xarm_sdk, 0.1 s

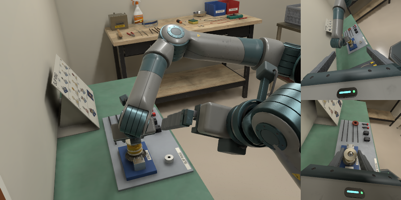R 662 -332 124, -15 -71 -69, -98 20 1, 55. L 615 24 348, 2 -83 -56, -88 25 -40, 128. Base. Camera 863 439 685, -30 -83 -47, -92 38 -8
right.set_servo_cartesian([661.7, -332.5, 123.5, 179.6, -46.3, -101.1])
right.set_gripper_position(363)
left.set_servo_cartesian([615.0, 23.6, 347.9, -144.9, -46.4, -132.8])
left.set_gripper_position(850)
base.move(0.0, 0.0, 0.0)

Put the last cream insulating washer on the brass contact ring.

right.set_servo_cartesian([660.4, -333.3, 121.8, 179.9, -47.5, -101.1])
right.set_gripper_position(298)
base.move(0.1, -0.1, 0.0)
